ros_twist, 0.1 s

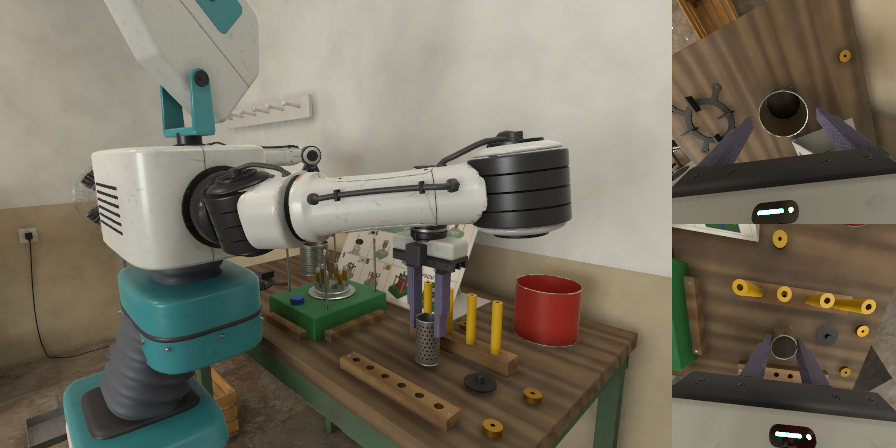R 373 -276 79, 0 0 -100, 0 -100 0, 43. L 568 335 126, 0 0 -100, 97 -26 0, 118. Base. Camera -178 -694 398, 62 76 -18, 77 -64 -3

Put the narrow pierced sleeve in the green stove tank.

right_twist: {linear: {x: 0.016, y: 0.144, z: 0.130}, angular: {x: 0.00, y: 0.00, z: 0.00}}
right_gripper: {position: 0.034}
left_twist: {linear: {x: 0.000, y: 0.000, z: 0.000}, angular: {x: 0.00, y: 0.00, z: 0.00}}
left_gripper: {position: 0.118}
cmd_vel: {linear: {x: 0.000, y: 0.000}, angular: {z: 0.00}}
